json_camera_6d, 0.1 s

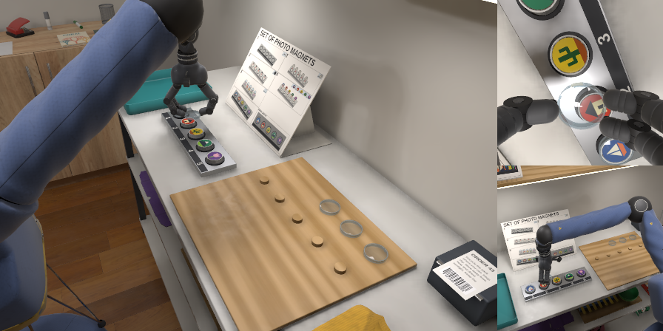R -181 -167 1288, 0 82 57, -100 -3 4, 41, tips 0 -32 159, 15 31 160, -15 31 160. Base. Camera 672, 0 -82 -57
{"arm": {"position": [-0.181, -0.167, 1.288], "rotation": [-0.047, 0.573, -0.818, -0.999, -0.026, 0.040], "gripper": 0.041, "thumb": [0.000, -0.032, 0.159], "index": [0.015, 0.031, 0.160], "middle": [-0.015, 0.031, 0.160]}, "base": [0.000, 0.000, 0.000]}

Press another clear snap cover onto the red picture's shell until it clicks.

{"arm": {"position": [-0.198, -0.167, 1.310], "rotation": [-0.045, 0.576, -0.816, -0.999, -0.026, 0.037], "gripper": 0.026, "thumb": [0.000, -0.027, 0.157], "index": [0.015, 0.028, 0.159], "middle": [-0.015, 0.027, 0.159]}, "base": [0.000, 0.000, 0.000]}
